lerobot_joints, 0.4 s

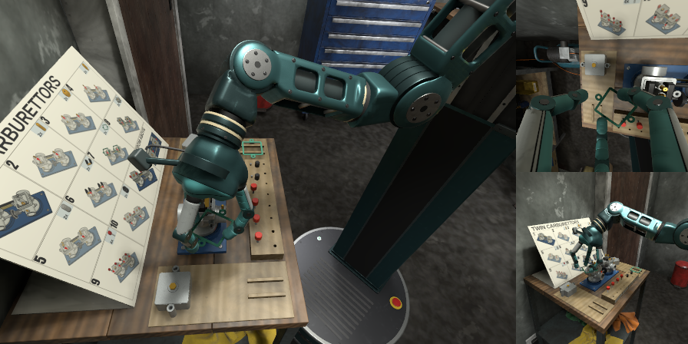R joints 33 17 89 44 -73 125, 531 -168 139, 23 9 -97, -90 -36 -25, 52, tips 0 -33 152, 31 18 153, -31 18 152. Torso joints 836. Base. Camera 657 40 520, -52 -46 -72, -72 69 8
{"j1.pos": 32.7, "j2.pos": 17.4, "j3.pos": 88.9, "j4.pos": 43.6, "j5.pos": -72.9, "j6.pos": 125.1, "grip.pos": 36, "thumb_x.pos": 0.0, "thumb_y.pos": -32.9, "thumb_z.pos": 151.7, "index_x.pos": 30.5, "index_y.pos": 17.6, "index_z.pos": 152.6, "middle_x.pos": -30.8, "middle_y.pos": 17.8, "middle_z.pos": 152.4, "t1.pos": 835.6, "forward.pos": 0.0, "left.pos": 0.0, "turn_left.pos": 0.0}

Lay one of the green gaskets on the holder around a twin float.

{"j1.pos": 43.7, "j2.pos": 29.6, "j3.pos": 69.6, "j4.pos": 56.4, "j5.pos": -96.5, "j6.pos": 96.3, "grip.pos": 25, "thumb_x.pos": 0.0, "thumb_y.pos": -33.3, "thumb_z.pos": 151.4, "index_x.pos": 26.1, "index_y.pos": 15.1, "index_z.pos": 151.5, "middle_x.pos": -26.3, "middle_y.pos": 15.2, "middle_z.pos": 151.4, "t1.pos": 835.6, "forward.pos": 0.0, "left.pos": 0.0, "turn_left.pos": 0.0}
